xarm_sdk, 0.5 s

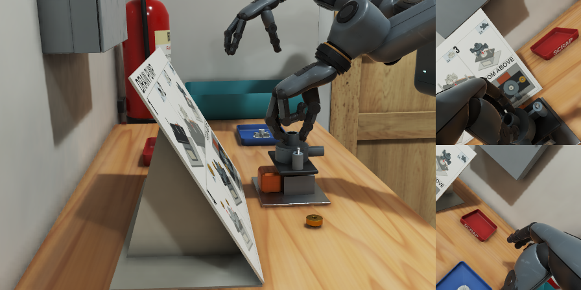R 531 -190 233, 0 0 -100, 100 0 0, 96, tips 17 -13 122, 29 106 123, 6 107 125, -18 107 121. L 561 201 112, 1 -1 -100, -99 13 -1, 18, tips 17 -30 123, 25 -65 124, 6 -64 124, -13 -40 62. Camera 858 1059 341, -18 -95 -27, -98 19 -2
right.set_servo_cartesian([531.0, -190.3, 232.9, -179.8, 0.1, 90.1])
right.set_gripper_position(850)
right.move_thumb(16.9, -12.7, 121.9)
right.move_index(29.1, 106.0, 123.5)
right.move_middle(5.6, 107.0, 124.6)
right.move_ring(-18.0, 106.8, 121.1)
left.set_servo_cartesian([560.7, 201.0, 111.9, -179.4, -0.3, -97.6])
left.set_gripper_position(159)
left.move_thumb(16.9, -30.1, 122.6)
left.move_index(25.2, -65.0, 124.4)
left.move_middle(5.6, -64.1, 123.9)
left.move_ring(-13.2, -40.2, 61.5)

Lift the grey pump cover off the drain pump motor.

left.set_servo_cartesian([559.3, 201.2, 155.4, -179.4, -0.3, -97.6])
left.set_gripper_position(30)
left.move_thumb(18.2, -45.8, 118.5)
left.move_index(24.2, -55.6, 122.2)
left.move_middle(5.6, -57.1, 121.7)
left.move_ring(-13.3, -41.3, 57.7)
